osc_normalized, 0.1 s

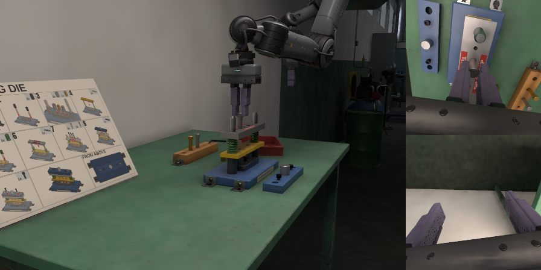R 245 -306 1067, 0 0 -100, 0 100 0, 94. L 326 573 1033, 1 0 -100, 98 -21 0, 16. Base. Camera 139 1605 1160, 27 -95 -18, -96 -27 0

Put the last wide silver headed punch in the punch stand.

[0.000, 0.000, 0.000, 0.000, 0.000, 0.000, -1.00, 0.011, -0.009, 0.088, 0.000, 0.000, 0.000, 1.00, 0.000, 0.000, 0.000]
